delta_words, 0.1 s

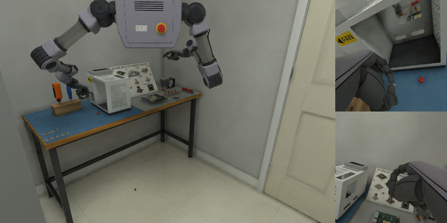R 13 243 1504, -61 79 7, -53 -47 71, 0, tips 33 78 95, 26 110 121, 5 40 64, -11 38 58, -27 36 55. L -578 481 1378, 15 99 -3, -34 3 -94, 0, tips 15 -36 108, 21 -53 109, 5 -44 70, -11 -40 62, -27 -38 56. Base. Camera 1353, 0 38 92, 100 -1 0

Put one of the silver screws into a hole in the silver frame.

R right 0 tipaway 0t500500500i500500500m500500500r500500500l500499501 L right 5 up 52 away 29 tipaway 7 cw 7 tipleft 6t500498499i500501499m500500501r500500500l500500500 B500500500
